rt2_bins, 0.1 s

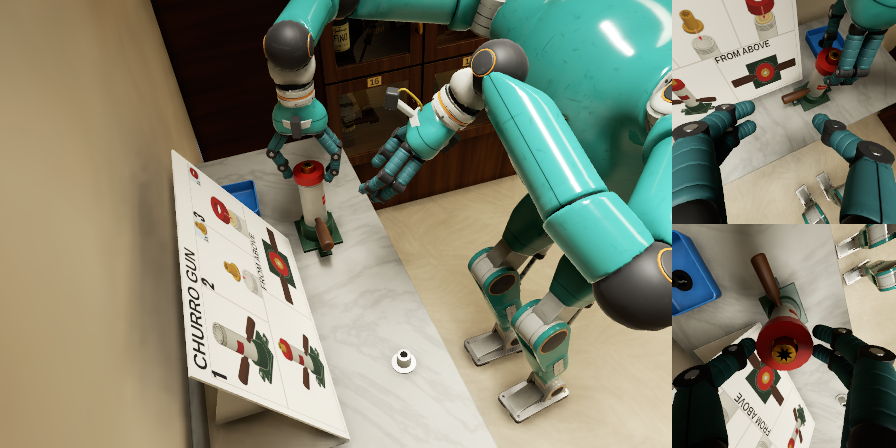R 557 -83 159, 0 -1 -100, -90 44 0, 58, tips 0 -38 145, 12 37 147, -12 37 146. L 488 63 227, 57 -35 -74, -54 -84 -1, 59, tips 0 39 146, 12 -38 147, -12 -37 146. Base. Camera 733 627 711, -21 -69 -69, -93 37 -9

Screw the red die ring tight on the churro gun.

0 128 128 128 128 128 169 138 128 128 128 128 128 128 128 128 128 128 128 128 128 128 128 135 128 128 128 128 128 128 128 128 128 128 128 128
